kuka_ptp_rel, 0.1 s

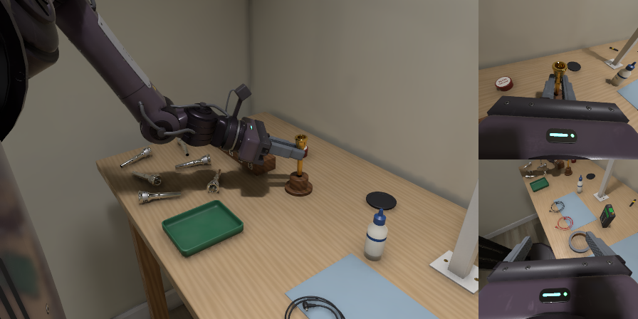R joints 45 63 -41 125 -65 22 -119, 382 -66 216, -5 80 -60, 100 1 -8, 110. L joints 25 99 -89 91 45 14 -87, 447 565 92, 93 -14 -34, -15 -99 1, 13. Torso joints 693. Camera 201 -53 443, 17 86 -49, 98 -22 -3

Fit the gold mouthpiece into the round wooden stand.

L: PTP_REL {A1 -0.06, A2 -0.23, A3 -0.07, A4 -0.25, A5 0.14, A6 0.01, A7 0.02}
L: GRIP(0.4)
